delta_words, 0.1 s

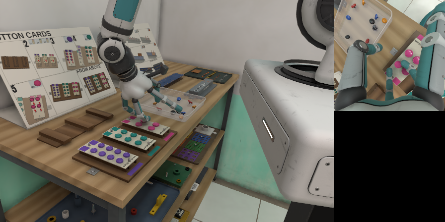R -33 325 741, 40 83 40, -59 56 -58, 63, tips 0 -39 147, 111 -36 131, 23 32 147, -23 33 146, -112 -36 130. Base. Camera 393, 3 41 91, 100 -8 0

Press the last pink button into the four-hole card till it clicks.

R left 13 down 2 away 13 tipnear 2 tipleft 2 close 1t500500500i503499497m500500500r501500500l500500500
